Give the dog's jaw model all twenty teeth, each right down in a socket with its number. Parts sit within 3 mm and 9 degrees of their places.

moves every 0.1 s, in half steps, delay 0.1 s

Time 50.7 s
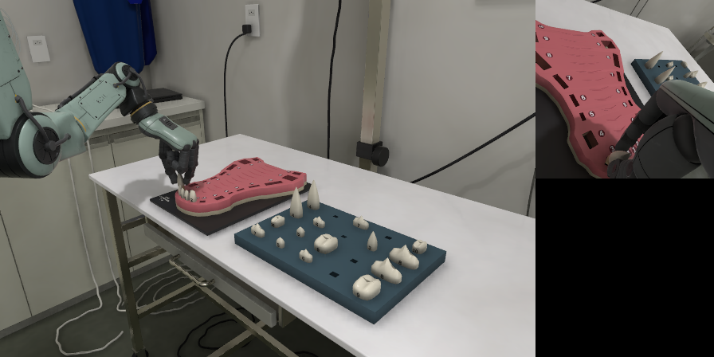C522 R445595482496600500598504480003t520539649i522568651m508554578r487551569e404546399

R500516500t501505499i501495499
R500510500t500502500i500498500
Rt500499500i500500499
Ri500500499
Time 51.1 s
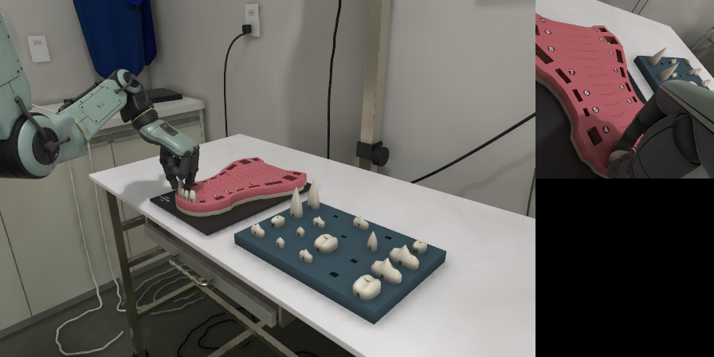C522 R445598482496600500598504480003t520539649i522569651m508554578r487551569e404546399

Rt500499500i500501500
Rt500499500i500501500
Rt501496500i500503500
Rt500494499i499509499m500500502r500499503
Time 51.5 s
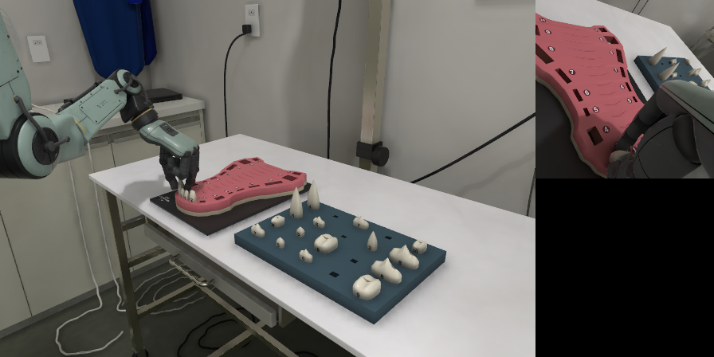C522 R445598482496600500598504480007t520536649i522570651m508554578r487551569e404546399

Rt500496500m500501505r500499506
Rt499499500i499505500m500499508r500499507
R500496500t499502500m500499507r500499506
R500478500t499503500m500500503r500499504
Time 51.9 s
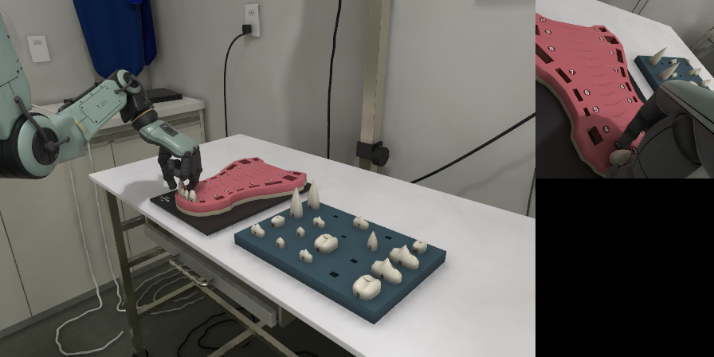C522 R445598482496600500598504480014t520532649i521578650m508553584r487549576e404546399

R503460500m500500503r500499503
R510446496500498500500t500501500r500500502
R523446486499494499500
R551462467500486497500m500500502
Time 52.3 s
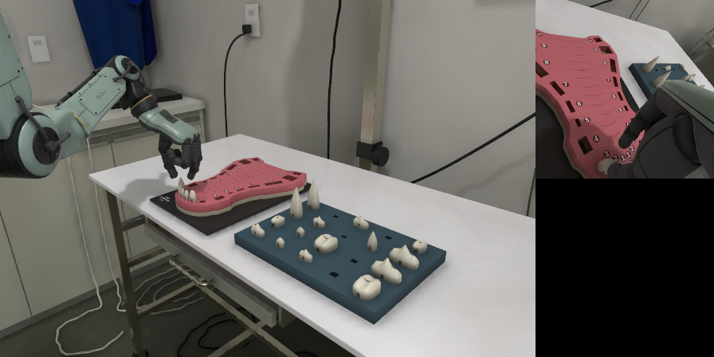C522 R446589482497600500598503481011t519535649i521578650m508553588r487548579e404546399

R580482450500480497500
R597494439500478497500
R601500438500476497500t500499500i499501500
R598502440501476496500
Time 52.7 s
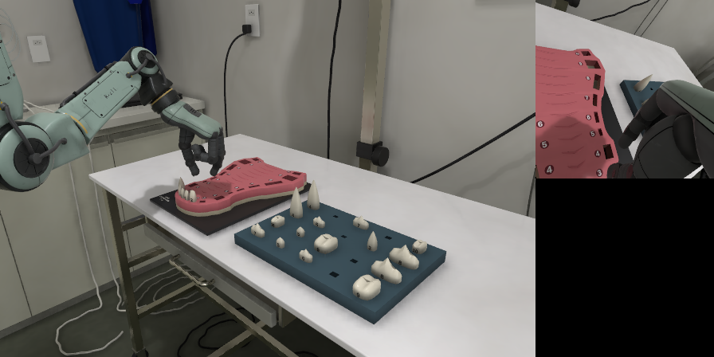C522 R464585471498600500600502496011t519535649i521578650m508553589r487549580e405547391

R595500443500476494500i500501500
R593500443499476496500t500499500
R593500443500478497500
R593502443501478499500
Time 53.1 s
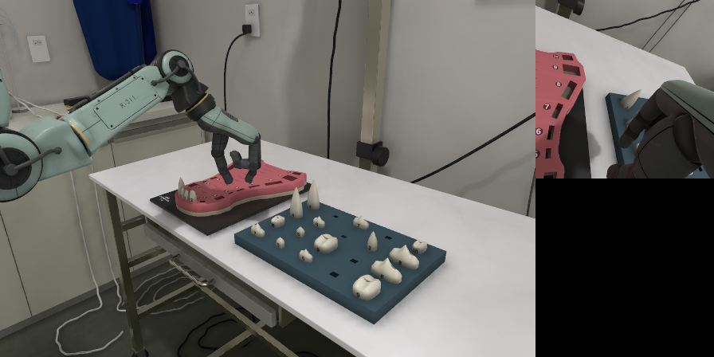C522 R485585458499600499599501515013t519534649i521579650m508553589r487549580e404547385

R593502443501478499500
R594500444500478497500
R600500442500476497500
R603500439500476497500
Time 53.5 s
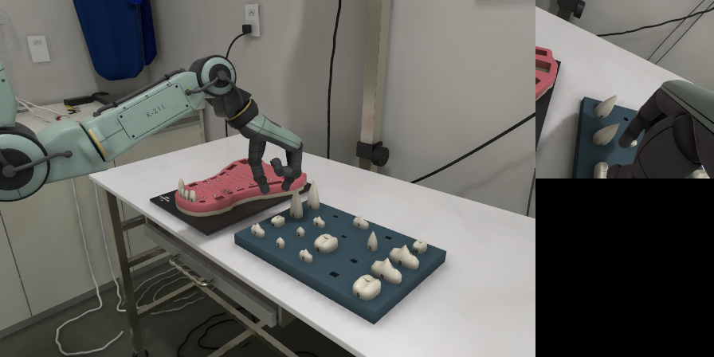C522 R505585446499600500595501532013t519533649i521579650m508553589r487549580e407547386

R605500436500476497500
R607500435500474497500
R608500433500474500500
R607502435500474500500
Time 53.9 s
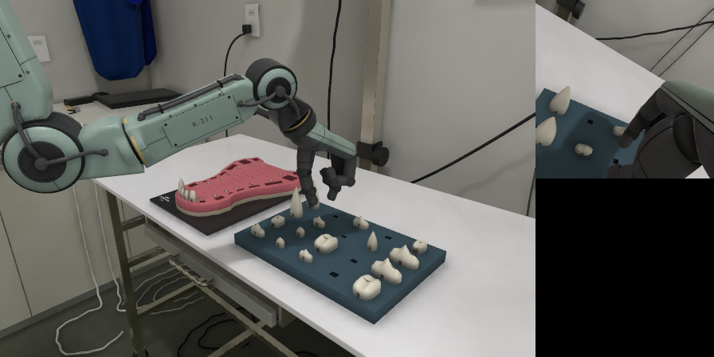C522 R532585430499600500585501552013t519533649i521579650m508553589r487549580e427544388

R594512444500476497500
R575524454500482497500
R546532472499490499500
R519534487499496499500
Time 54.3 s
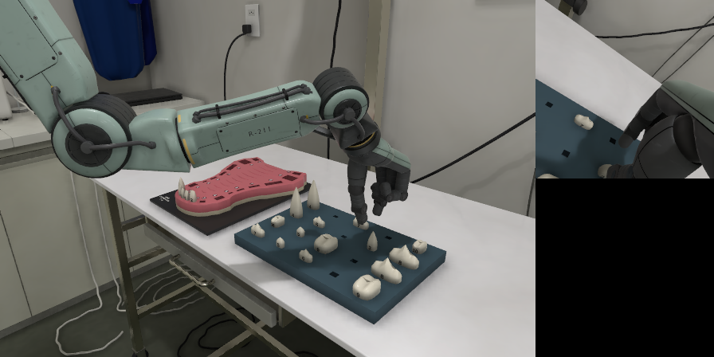C522 R548589420499600500577500563013t519533649i521579650m508553589r487549580e441539387

R503524497
hold
hold
R499500501
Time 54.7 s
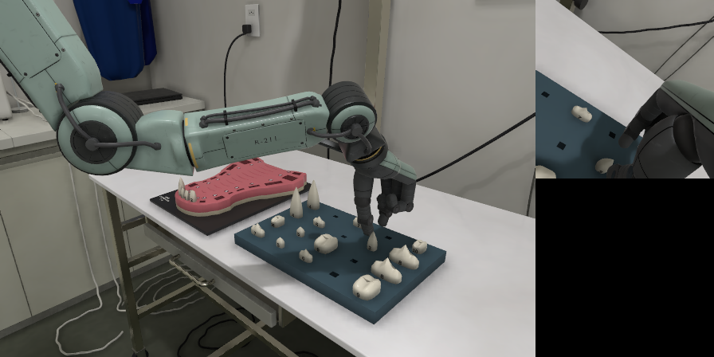C522 R549593419500600500577500564013t519533649i521579650m508553589r487549580e444538386

R499502501
R499510501
R499522501t500502500i500498500
R499532501500498500500t500503499i500497499
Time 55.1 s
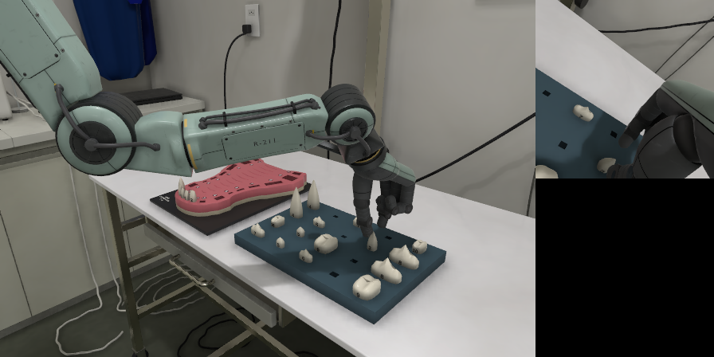C522 R549594420500600500577500564013t519533649i521579650m508553589r487549580e443538386

R499536501t501506499i501494499m500500497r500500497
R500532500t500502500i500497500m499500500r500499500
R499526501t500503501i500497501r500500501
R500514500t500502501i500497501m500500502
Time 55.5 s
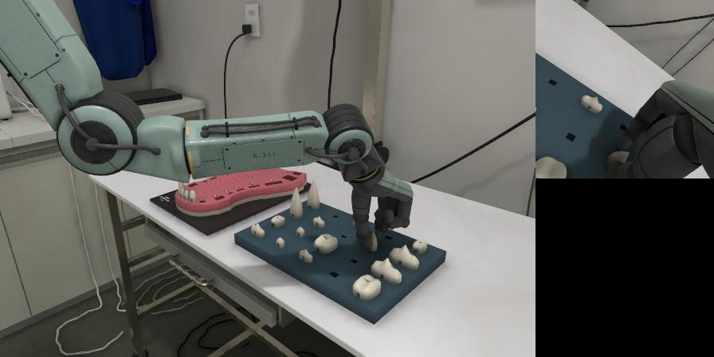C522 R549602420500600500576500565007t520538648i521574650m508553588r487548579e444538387

Rt500504500i501495500
Rt500501500i501494500
Ri501494500
Rt500504499i500496499r500500499
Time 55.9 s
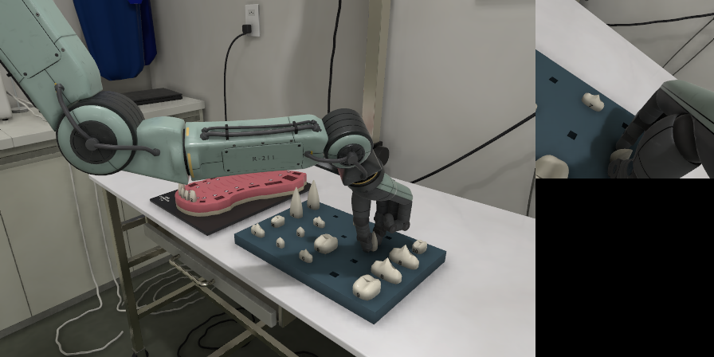C522 R549603420500600500576500565004t520539649i522570651m508553590r487548580e444538387

Rt501509497i501494497m500500496r500500496
R499500499t501510497
R500484500t501510498i501493498m500500496r500500496
R499462501i501492498m500500496r500500497
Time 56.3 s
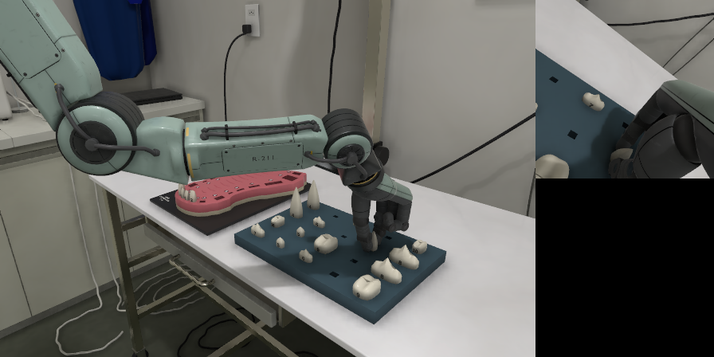C522 R548602420500600500576500565002t520541648i522570650m508553586r487549576e444538387

R496440504t500508499m500500496r500500497
R487426507500498500500m500500496r500500497
R466426519500490500500m500500496r500501497
R442440532500482500500
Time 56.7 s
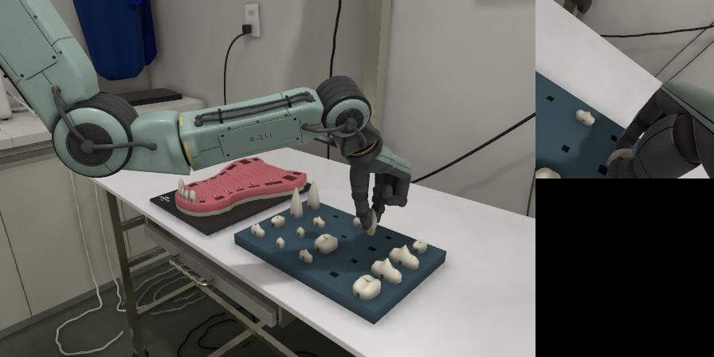C522 R546589421501600500575499566001t519541649i522570651m508553581r487549573e442539387

R417458544499476501500m500501497r500501498
R399472554500472503500
R392486558500470503500t501508498r500501498
R390496557501468501500
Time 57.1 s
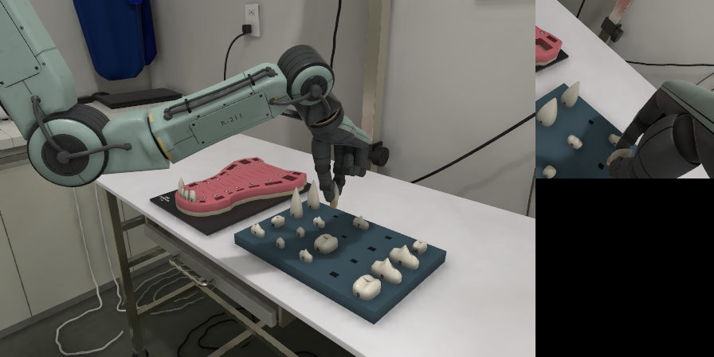C522 R528580431501600500562500578002t519541649i522570651m508554578r487550570e432543388

R390500560501468501500
R390502560500468503500
R389502558500470503500
R389502558501470501500
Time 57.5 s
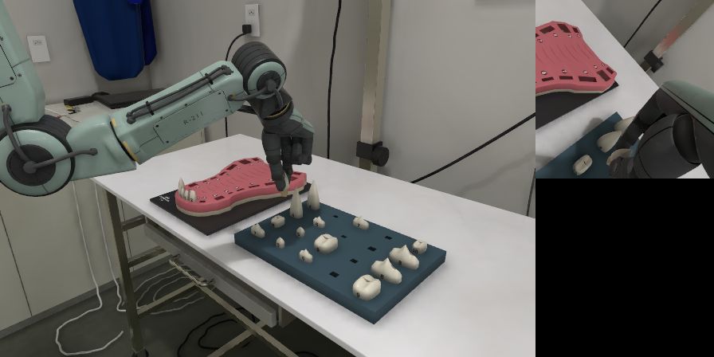C522 R504580443501600499542500591002t519541649i522570651m508554578r487551569e419546387

R389502558501468501500
R389502558501468504500
R390502560501468504500
R392504558501470501500
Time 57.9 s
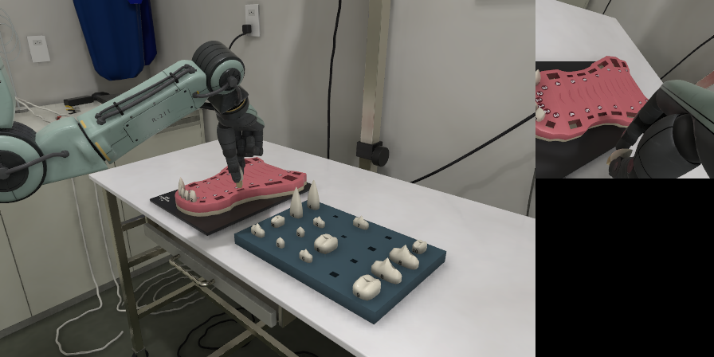C522 R480580456501600499521500598002t519541649i522570651m508554578r487551569e408547385

R405512551501474501500
R422522540500478503500
R452530525500486503500
R480534511503494503500
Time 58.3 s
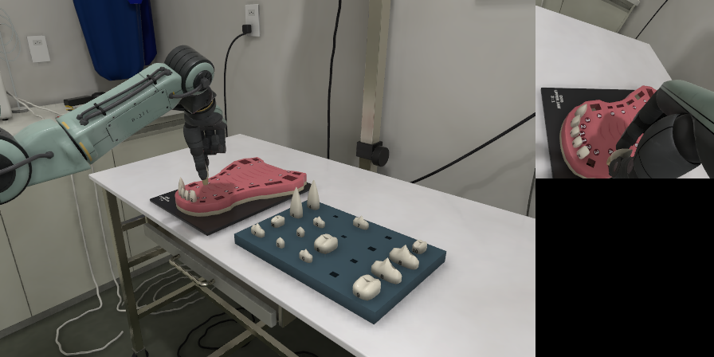C522 R461583466501600499503501600002t519541649i522570651m508554578r487551569e402548382

R494526503
R499510501501498501500
hold
hold
